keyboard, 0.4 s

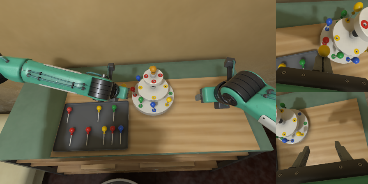R 232 520 308, -1 90 44, 100 0 2, 70. L -107 609 405, 23 85 48, 94 -7 -34, 3. Base. Camera 763, -6 83 55, 100 7 0

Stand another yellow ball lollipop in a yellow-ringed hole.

L> d55 r5 w38 i9 e3 l4 x3
